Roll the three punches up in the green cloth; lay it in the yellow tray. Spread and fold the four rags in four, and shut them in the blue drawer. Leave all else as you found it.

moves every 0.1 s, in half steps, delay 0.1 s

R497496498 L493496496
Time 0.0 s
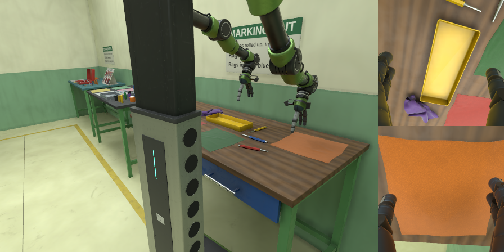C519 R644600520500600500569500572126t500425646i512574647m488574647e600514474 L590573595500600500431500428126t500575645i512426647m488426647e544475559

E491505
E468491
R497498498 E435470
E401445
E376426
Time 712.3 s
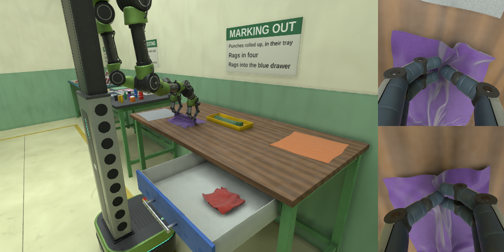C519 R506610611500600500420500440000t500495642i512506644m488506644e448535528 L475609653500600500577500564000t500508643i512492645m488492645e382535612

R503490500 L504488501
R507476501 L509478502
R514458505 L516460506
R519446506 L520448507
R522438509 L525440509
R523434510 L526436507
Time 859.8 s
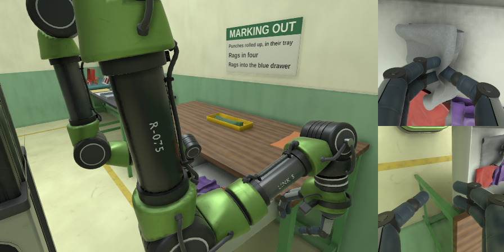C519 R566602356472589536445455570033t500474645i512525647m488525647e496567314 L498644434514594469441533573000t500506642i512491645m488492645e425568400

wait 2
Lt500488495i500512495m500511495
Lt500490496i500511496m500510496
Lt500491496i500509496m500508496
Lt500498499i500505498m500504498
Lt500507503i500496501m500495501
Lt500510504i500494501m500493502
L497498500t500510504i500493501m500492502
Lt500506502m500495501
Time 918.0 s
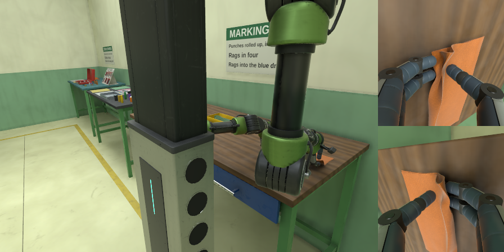C519 R638616458543584533432555451017t500482646i512516647m488516647e555567359 L604616501543584533566446551018t500518646i512483647m488483647e485567453

R493492493 L493490493t500503500
R488490492i500503500m500503500 L488488492i500497500
R485488489t500498500i500503500m500503500 L485488489t500503500i500497500m500497500
R482486487t500498500 L482486487i500498500m500498500
R481486485t500498500i500502500m500502500 L481486485i500498500m500498500
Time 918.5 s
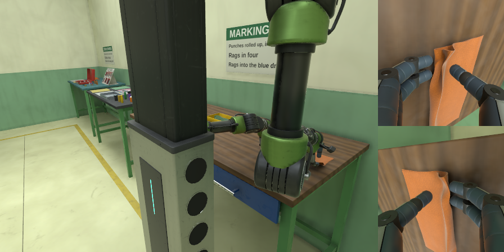C519 R636614457543584533432555451025t500478645i512521647m488521647e554567357 L602614500543584533566446551026t500522646i512479647m488479647e483567453

R482486487 L482486487
R484486488 L485488489
L488492492
hold
hold
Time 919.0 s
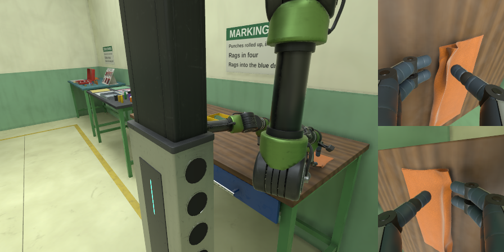C519 R633612455543584533432555451027t500477645i512522647m488522647e553566354 L599612498543584533566446551027t500523646i512478647m488478647e480566452

hold
hold
R494490495497502503500t500499500i500501500m500501500 L493490499499500501500t500501500i500499500m500499500
R491482489495502506500t500497500i500503500m500502500 L486482498496500504500t500503500i500498500m500498500
R485468484492500512500 L474468496492500509500
R480458480491500513500m500502500 L467460495491500513500i500498500m500497500
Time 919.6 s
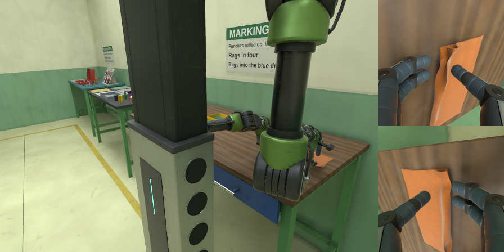C519 R632610454541586531430552450031t500475646i512524647m488523647e552566354 L598610498541585532567448553031t500525646i512477647m488477647e479566452

R480458480491500513500m500502500 L467460495491502513500
R483464483492500512500 L471466496492502512500
R488478489493500507500 L481478497
R493488493
hold
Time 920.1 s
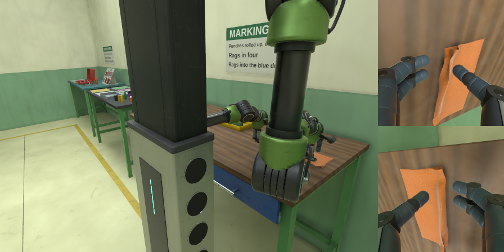C519 R630604451535590526427544448033t500474646i512525647m488525647e552566353 L593604497535590527571455554033t500526646i512475647m488475647e477566451

hold
hold
L512498508497500503500t500499500i500501500m500502500
L528498517495500506500m500501500
L544498529491500510500t500495499i500504499m500504499
L556498537489500515500t500496500i500504500m500504500
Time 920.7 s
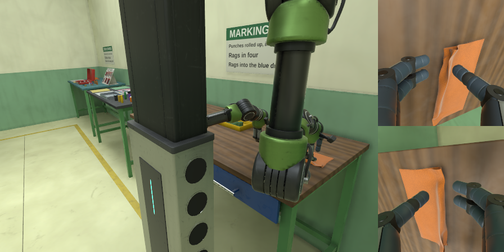C519 R629604450535590526427544447033t500474646i512525647m488525647e552566353 L595604498534591525572458555032t500525646i512476647m488476647e482567452

L565496542488500516500t500496499i500503499m500504499
L567496542488500516500t500492497i500506498m500507498
L567498542488500516500t500498500i500501500m500501500
L565500542489500515500t500495499i500503500m500503500
L556508537492500512500t500502501i500500501m500500501
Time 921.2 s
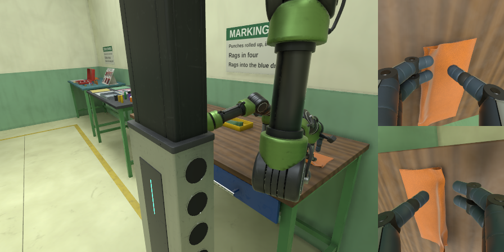C519 R630604450535590526427544447033t500474646i512525647m488525647e552566353 L608604506523596518576471558019t500518644i512481646m488481646e502567458

L544520529t500498500i500502500m500502500
L531530522497500503500t500502501i500500501m500500501
L519536515t500502501
L506534505
L497530497
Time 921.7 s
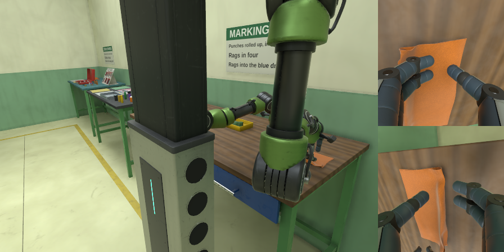C519 R629604450535590526427544447033t500474646i512525647m488525647e552566353 L615609512519597515577476559020t500518645i512482647m488482647e511566462

L487524491
L481516485
L476510481
L475506483
L473508482
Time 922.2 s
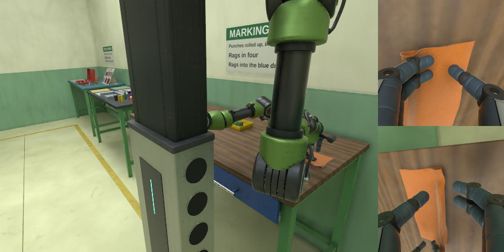C519 R629604450535590526427544447033t500474646i512525647m488525647e552566353 L613614510519597515577476559020t500519646i512482647m488482647e507567460

L475506483
L476508481
L479508484
L481510485
L484510488
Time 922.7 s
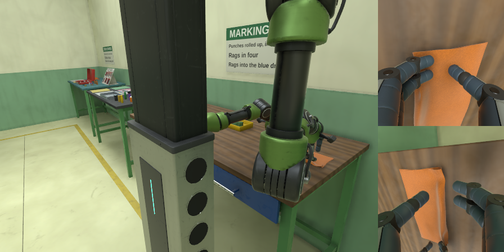C519 R629604450535590526427544447033t500474646i512525647m488525647e552566353 L608615507519597515577475559020t500519646i512482647m488482647e502567458

L487510491
L490508493
hold
hold
hold
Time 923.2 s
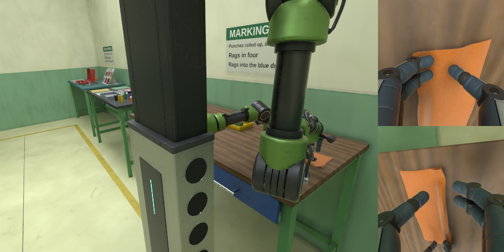C519 R629604450535590526427544447033t500474646i512525647m488525647e552566353 L606617505519597515577476559020t500519646i512482647m488482647e500567458

hold
R501498501500504503500t500499500i500501500m500501500 L497496497
R504496501502508507500t500497500i500504500m500503500 L497490497t500502500i500498500m500498500
R510492504502518513500 L497482497
R513490506504528517500t500497500m500503500 L496476499t500502500i500497500m500497500
R515490511504534520500t500496500i500503500m500504500 L493470499
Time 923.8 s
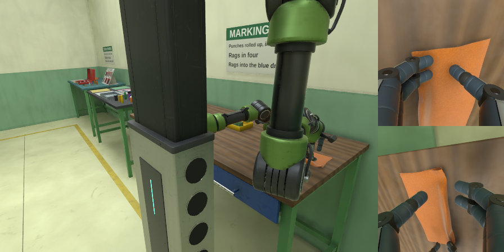C519 R631603451532592524421540454039t500471646i512528647m488528647e554567356 L606615505519597515577476559024t500521646i512480647m488480647e500567457

R515490513504538522500i500503500 L489468501t500502500
R515492519506540524500t500495500i500504500m500504500 L482470502500496497500t500501500
R513492525506540524500 L475472507501494496500
R510494528507540525500t500495500i500505500m500505500 L468474512503494494500
R507494531507540525500t500497500 L463476515503494494500t500501500i500499500m500499500
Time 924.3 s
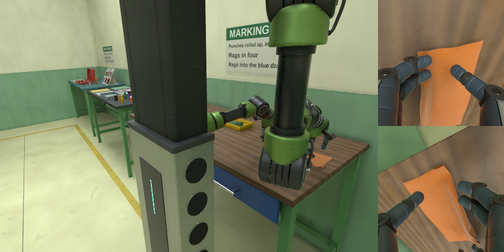C519 R634602455523595520406527478050t500466646i512532647m488533647e560568367 L603610506521597516575474561026t500522646i512479647m488479647e497568456

R507496531507540525500t500495500i500505500m500505500 L460476515503492494500
R506496532504540525500t500497500 L460476515501492493500
R508496534504540525500t500495500i500505500m500505500 L460478515501492493500
R508496534504540525500 L460478515501492493500t500501500m500499500
R508496534501542525500t500495500i500506500m500505500 L458478516503492494500
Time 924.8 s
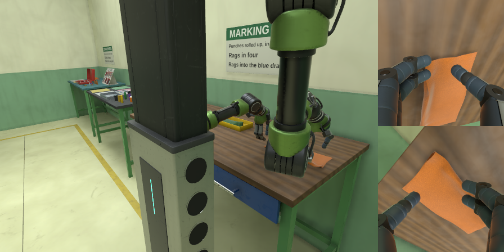C519 R635602462511597519401510506062t500460646i512539647m488539647e568567379 L595605509524595518571470564028t500523646i512478647m488478647e490568454

R507496531501542525500i500504500 L460478515503492494500
R506496532500542524500t500495500i500505500m500505500 L460478515503492494500
R505498534498542523500 L460478515501490493500i500499500
R499502540497542521500t500495500i500505500m500505500 L457480515501490493500
R495508544494544519500m500504500 L456480517502488491500
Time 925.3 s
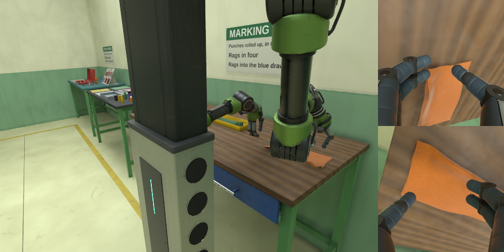C519 R636602469500598517406494534074t500454646i512545647m488545647e575563392 L587601512527594520565466568029t500524646i512477647m488477647e484567450

R490514550494544516500t500496500i500504500m500504500 L454482515501486490500
R487516553491546513500t500496500i500504500m500504500 L453484517501484490500
R485518556491546510500m500504500 L451484515499484489500
R485516556491546510500t500496500i500504500m500504500 L451484515501484490500
R485516553489544509500 L454484515501484490500
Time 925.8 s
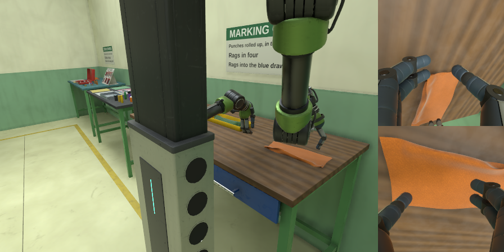C519 R633606479496599512422489562084t500448646i512550647m488550647e582556407 L578598516532592524556462574030t500524646i512477647m488477647e477566445

R484516550491542508500i500503500m500503500 L457486515501486490500
R487512539492534506500 L464488510500488492500
R490508529493526505500t500499500 L472490507500492494500
R494504516
hold
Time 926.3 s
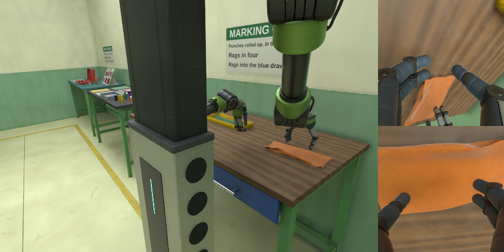C519 R631608487494600508438490578089t500446646i512553647m488553647e586548419 L572596518535590526548459578030t500524646i512477647m488477647e473564441

L496498499500498500500
hold
hold
hold
R496510499499498499500
R494520500496498496500 L500500497
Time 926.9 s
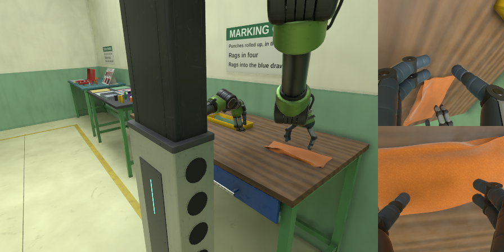C519 R631608487494600508439490579089t500446646i512553647m488553647e586548419 L571596518534590526547459578030t500524646i512477647m488477647e473564441

R493534502494496495500
R492538503493496493500
R493538502493496493500
R496532502
R497524500497498497500
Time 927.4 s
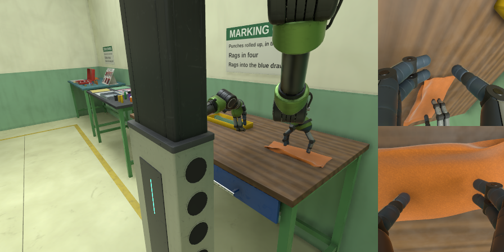C519 R630615488497600503437496578089t500446646i512553647m488553647e585546422 L571596518534590526547459578030t500524646i512477647m488477647e473564441

R499518499
hold
hold
hold
hold
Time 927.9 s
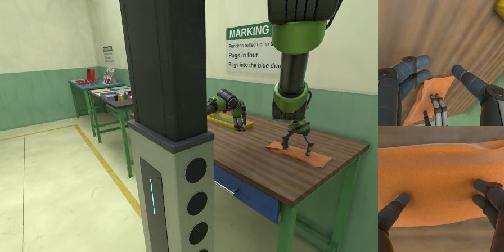C519 R630618488498600502437497577089t500446646i512553647m488553647e585545423 L571596518534590526547459578030t500524646i512477647m488477647e473564441

R500500497
R500502497
R500506497
R499508499
R499510499
R499512499
R500510497500500500500
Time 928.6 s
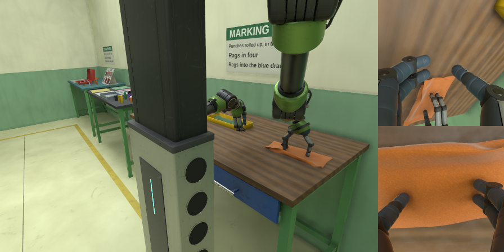C519 R630619488498600502437498577090t500445645i512553647m488553647e585544424 L571596518534590526547459578030t500524646i512477647m488477647e473564441

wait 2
Rt500501500i500500499
Rm500500499
hold
Rt500501501i500501500
Rt500503501i500499500m500499500
R500506494t500506501i500496501m500496501
Rt500510501i500492501m500493501
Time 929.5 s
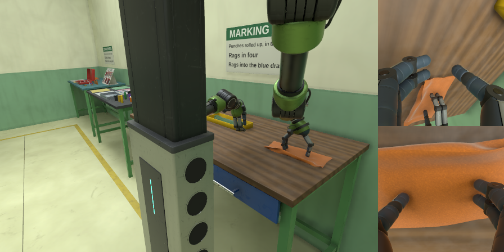C519 R630619488499600501437499578090t500446645i512553646m488553646e585544424 L571596518535590526547459578030t500524646i512477647m488477647e473564441

Rt500516500i500488501m500489501
R500508494t500522499i500484500m500485500
Rt500522498i500485499m500485499
Rt500515498
Rt500504500i500496500m500497500
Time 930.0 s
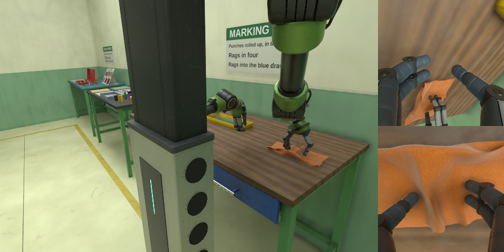C519 R630619488499600501437498577054t500466644i512537646m488537646e585544424 L571596518534590526547459578030t500524646i512477647m488477647e473564441

R500506494t500491501i500505500m500505500
Rt500485502i500510501m500509501
Rt500484501i500511500m500510500
Rt500485501i500509500m500509500
Rt500488501i500506500m500505500
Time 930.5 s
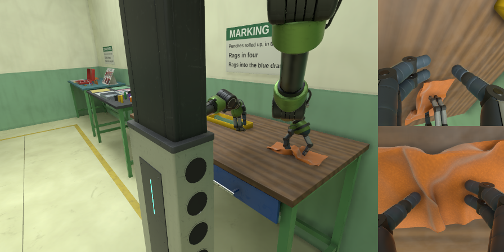C519 R630619488499600501437498577068t500458645i512544647m488544647e585545424 L571596518534590526547459578030t500524646i512477647m488477647e473564441

Rt500490501i500504500m500501500
Rt500498501i500501500
Rt500507500i500496500m500496500
Rt500515499i500490500m500491500
Rt500523497i500484499m500485499
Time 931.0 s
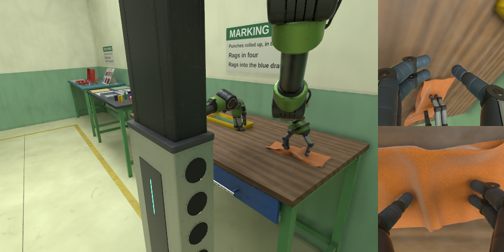C519 R630619488499600501437499577076t500453645i512546647m488545646e585544424 L571596518534590526547459578030t500524646i512477647m488477647e473564441

Rt500523497i500484499m500484499
R498508496i500487499m500487499
Rt500508499i500491499
Rt500499501i500497500m500498500
R501504493t500489503i500505501m500506501
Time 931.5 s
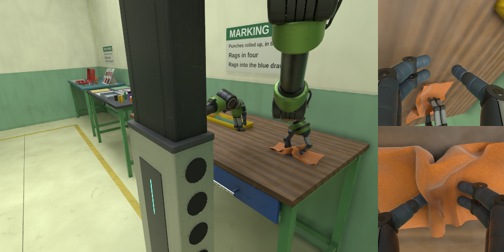C519 R630619488498600502437497577035t500477642i512529645m488529645e585545423 L571596518534590526547459578030t500524646i512477647m488477647e473564441

Rt500483503i500510501m500510501
Rt500482502i500511501m500511501
Rt500483502i500509501m500509501
Rt500486501i500504500m500504500
Rt500489501i500501500m500501500
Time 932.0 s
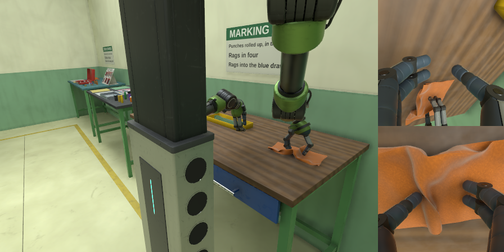C519 R630619488499600502437498577061t500461645i512540647m488540647e585545424 L571596518534590526547459578030t500524646i512477647m488477647e473564441

Rt500496501
R500510494t500506500i500497500m500497500
Rt500513499i500493499m500493499
R500508494t500519498i500488499m500488499
Rt500521496i500487498m500487498
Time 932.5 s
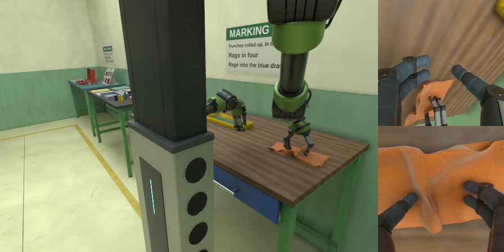C519 R630619488499600501437499577057t500462645i512537646m488537646e586545424 L571596518534590526547459578030t500524646i512477647m488477647e473564441

Rt500515498i500489499m500489499
R498506496t500507499
Rt500499502i500499501m500499501
Rt500491503i500505502m500505502
Rt500486503i500508502m500508502
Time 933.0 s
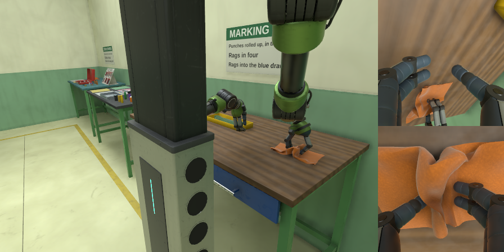C519 R630619488498600502437498577030t500479643i512526645m488526645e585545423 L571596518534590526547459578030t500524646i512477647m488477647e473564441

R500506494t500485502i500509501m500509501
Rt500486502i500508501m500508501
Rt500488502
Rt500489502i500504501m500504501
Rt500496501i500501500m500501500
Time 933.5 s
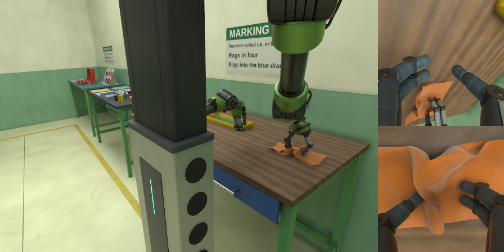C519 R630619488499600502437498577052t500466645i512535647m488535647e586545423 L571596518534590526547459578030t500524646i512477647m488477647e473564441

Rt500504500i500496499m500496499
Rt500510499i500492499m500492499
R498508493t500515497i500488498m500488498
Rt500517496i500488498m500488498
Rt500513497i500490498m500490498
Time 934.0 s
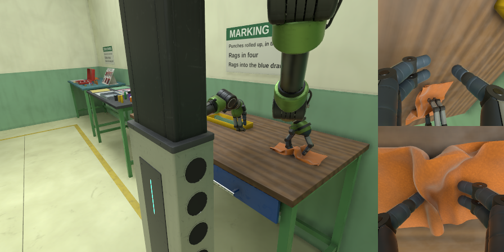C519 R631619487499600501437498577036t500474643i512528645m488528645e585545423 L571596518534590526547459578030t500524646i512477647m488477647e473564441

R498506496t500506500i500494500m500494500
R500506494t500499502i500499501m500499501
Rt500492503i500504502m500504502
Rt500488503i500507502m500507502
Rt500487503i500508502m500507502
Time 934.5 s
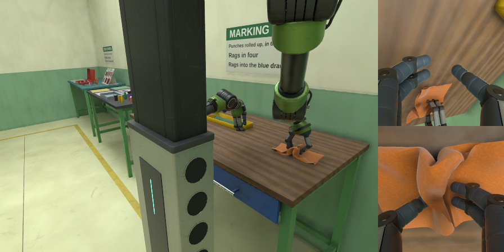C519 R630619487498600502437497577024t500481643i512522645m488522645e586545423 L571596518535590526547459578030t500524646i512477647m488477647e473564441

Rt500488503i500508502m500507502
Rt500489503i500506501m500506501
Rt500489503i500505501m500505501
Rt500496501i500501500m500501500
R500510492t500498501
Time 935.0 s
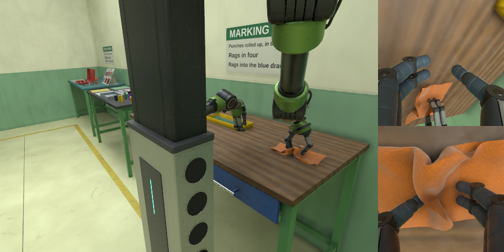C519 R630619488499600502437498577040t500473645i512530647m488530647e586545423 L571596518535590526547459578030t500524646i512477647m488477647e473564441

Rt500503500i500496499m500496499
R500508492t500506499i500493499m500493499
Rt500509498i500491498m500491498
Rt500512497i500489498m500489498
R498508496t500512497i500490498m500490498
